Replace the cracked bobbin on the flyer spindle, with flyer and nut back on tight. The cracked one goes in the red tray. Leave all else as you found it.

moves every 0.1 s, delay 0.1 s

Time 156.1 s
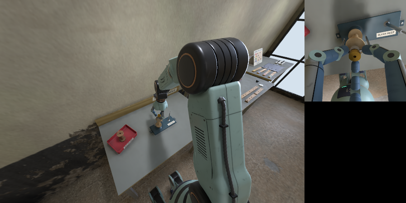C543 R513642367500600500600501494030t500477647i520511647m480512646e527523303 E468543

R500499500500462500500
R500500500501475500500i495497499m504497500
R500500500500489500500t500501499i494497499m505497499
Rt500500499m505497499
Rt500503499i498499499m502499499
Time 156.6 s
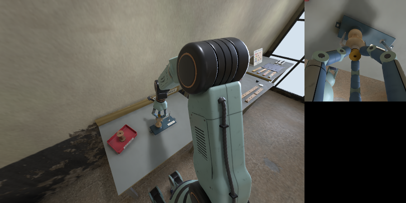C543 R513641367499600500591501542021t500481647i515509647m484509647e527522303 E468543

Rt500512496i489494494m511494494
Rt500520491i479488486m521488487
R500500500500501500500t500524487i473484480m527484481
R500500500500505500500
R500500500500510500500t500517491i480488487m520488487
R500500500500514500500t500516492i481489489m518489489
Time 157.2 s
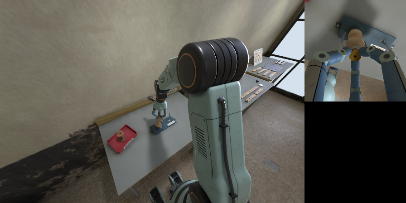C543 R513641367499600500592501539017t500483646i514508646m486509646e527523303 E468543

R500500500500517500500
R500499500500519500500t500517491i479490487m518486488
R500500500500520500500t500519490i475489485m520484486
R500500501500519500500t500521488i472488481m521482483
R500500501500518500500t500522487i471488480m522481482
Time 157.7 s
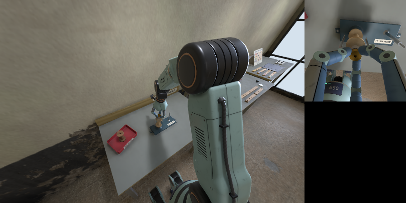C543 R513641367499600500600501508018t500483646i516506646m487511646e527522303 E468543

R501500500500514500500m522480482
R501499500500509500500i471490481m521478482
R500499500500507500500
R500499500500507500500i470493482m520477483
R500499500500507500500m520476482
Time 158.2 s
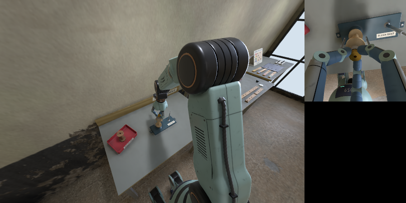C543 R513641367499600500599501485017t500484646i516504646m488512646e527522303 E468543

R500499500500506500500
R501499500500506500500i469494482m519475482
R501499500500507500500
R500499500500507500500t501522488i469495482m519474482
R500499500500507500500
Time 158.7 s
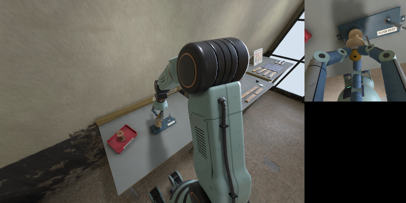C543 R513641367499600500596501474017t500484646i515505646m488512646e527522303 E468543

R500499500500507500500t501522488m518473482
R500500500500507500500
R500500500500507500500t501522487i469495481m519473481
R500499500500507500500
R500500500500498500500t501522488i468496482m518472481
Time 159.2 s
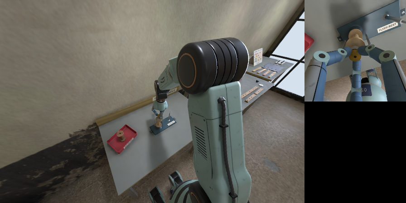C543 R513642367499600500593501462017t500484646i515505646m487511646e527523303 E468543

hold
R500500500500499500500
hold
hold
R500500499500503500500
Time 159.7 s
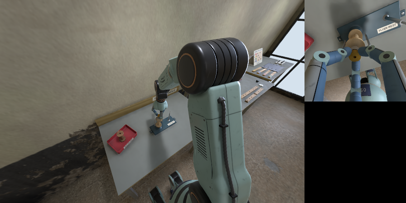C543 R513642367499600500594501465017t500484646i514507646m485510646e527523303 E468543

R500500499500506500500
R500500499500507500500
R500500499500506500500t501522487i470496482m520472480
R499500499500504500500
hold
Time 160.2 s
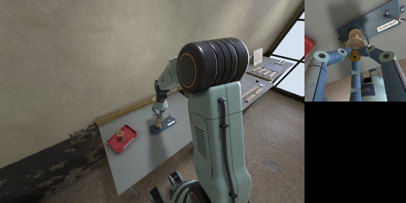C543 R513642367499600500591501458017t500483646i514507646m485510646e527523303 E468543

hold
Rt501517491i477493487m518479485
Rt500506498i492499497m506493497
Rt500499500i501501500m499500500
Rt500497500i502502500m497501500
Rt500495500i503503500m495501500
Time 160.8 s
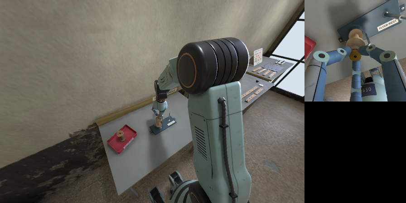C543 R513641367499600500590501457021t500482647i517507646m485512646e527522303 E468543

Rt500490500i507507500m490503500
Rt500492500i508508500m490503500
Ri506505500m494502500
Rt500499500i502502500m498500500
hold
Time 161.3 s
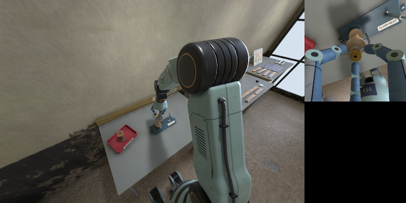C543 R513642367499600500590501456040t500472647i524514646m475514646e527522303 E468543

R501499500t500493500i505503500m495503500
R501492500t500490500i508504500m492505500
R500483500t500495500i505502500m495503500
R502472500502500500500t500490500i510505500m491505500
R506464498504500500500m493504500
R515464495508500501500
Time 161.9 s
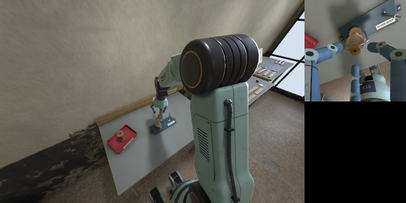C543 R513634367499600501590501456055t500464647i531518646m469518646e529520298 E468543

R523468493512500502500i503502500
R527475492515500502500
R527481492515500502500
R520487494511501501500
R514491497508501500500
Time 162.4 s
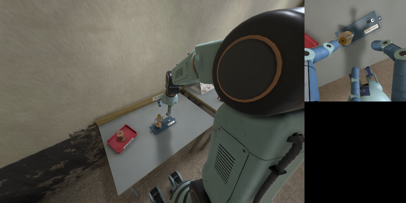C543 R524619364496597524590514458069t500457647i537521646m463521646e535511277 E468543

R507496499504500500500
hold
hold
hold
R500500500
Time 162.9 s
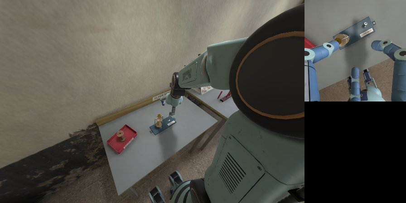C543 R528617363496595531589517459069t500457647i537521646m463521646e536509272 E468543

hold
R500501500
hold
hold
hold
hold
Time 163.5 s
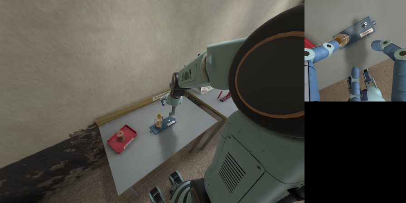C543 R528617363496595530589517458069t500457647i537521646m463521646e536510272 E468543

hold
hold
hold
hold
hold
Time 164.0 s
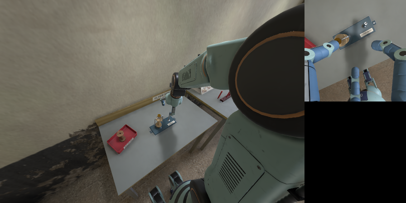C543 R528617363496595530589517458069t500457647i537521646m463521646e536510272 E468543

done
